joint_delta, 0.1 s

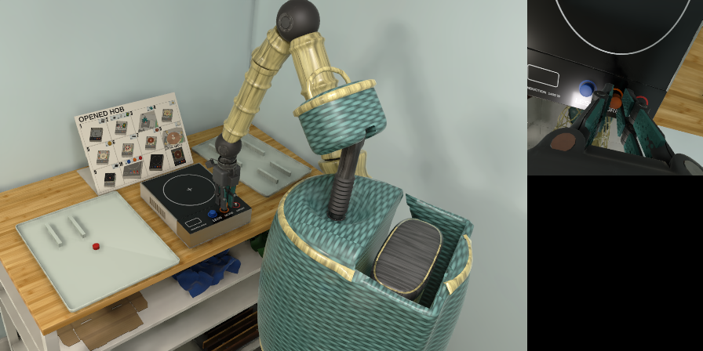R joints 149 11 -6 131 -21 -18 29, 539 -311 111, 0 0 -100, -34 -94 0, 18. Torso joints 683. Base. Camera -215 926 1233, 37 -74 -57, -86 -50 10

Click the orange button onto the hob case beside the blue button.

R493499499500500507500483 B500500500
